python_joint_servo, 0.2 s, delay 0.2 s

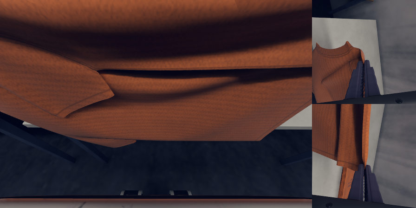R joints 151 76 -66 131 -68 112 -30, 295 -310 400, 81 -1 -59, 59 0 81, 4. L joints 153 77 -70 130 -68 110 148, 301 312 400, 81 -1 -59, 59 0 81, 4. Torso joints 248. Base. Head 0 52. Camera 146 0 410, 62 0 -78, 0 -100 0
right.servo_j([2.633, 1.318, -1.156, 2.278, -1.183, 1.954, -0.527])
right.gripper.move(0.004)
left.servo_j([2.672, 1.339, -1.223, 2.268, -1.194, 1.923, 2.577])
left.gripper.move(0.004)
torso.move(0.248)
base.move(0.000, 0.000, 0.000)
head.move(0.002, 0.902)

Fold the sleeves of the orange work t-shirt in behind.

right.servo_j([2.559, 1.347, -1.238, 2.308, -1.142, 1.941, -0.519])
right.gripper.move(0.000)
left.servo_j([2.615, 1.359, -1.319, 2.296, -1.153, 1.918, 2.585])
left.gripper.move(0.000)
torso.move(0.246)
head.move(0.000, 0.902)
